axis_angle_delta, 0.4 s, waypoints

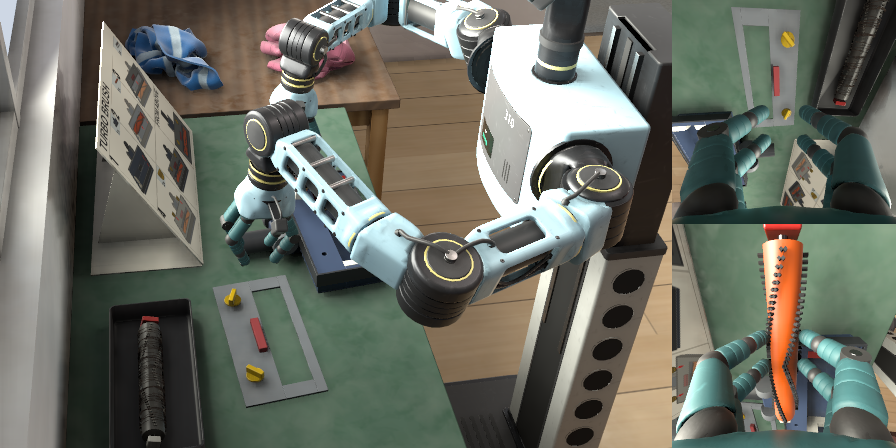R 423 -273 903, 13 0 -99, -99 -4 -13, 30, tips 19 -23 130, 19 23 131, -19 23 131, -19 -23 130. L 521 99 986, 13 -5 -99, 99 10 12, 30, tips 19 23 131, 19 -23 131, -19 -23 131, -19 23 131. Base. Camera 629 1159 1905, -16 -76 -63, -98 18 4

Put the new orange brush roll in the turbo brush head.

right position: -8.3 14.2 0.1; rotation: -0.01 0.94 0.34 10.4; gripper: 1.5; thumb: 0.0 2.5 -1.1; index: 0.0 -4.0 -2.4; middle: 0.0 -4.0 -2.4; ring: 0.0 3.9 -2.2
left position: 0.0 1.0 -13.3; rotation: 0.36 0.93 0.00 7.6; gripper: 3.0; ring: 0.0 0.0 0.0
base: 0.0 0.0 0.0
